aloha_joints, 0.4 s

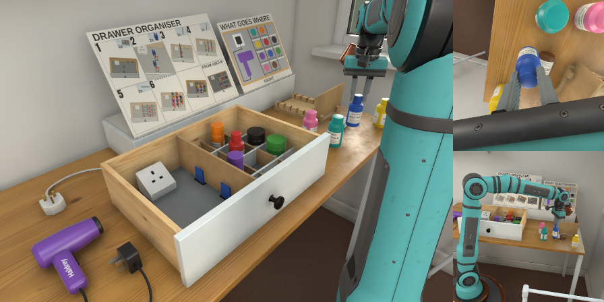R joints 33 4 100 0 76 -1, 590 -343 142, 0 0 -100, 53 85 0, 25. Base. Camera -120 281 500, 82 -22 -53, -29 -96 -4
[0.576, 0.063, 1.740, -0.001, 1.332, -0.015, 0.22, 0.000, 0.000, 0.000]

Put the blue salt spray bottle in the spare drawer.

[0.469, -0.059, 1.707, -0.001, 1.488, 0.092, 0.00, 0.000, 0.000, 0.000]
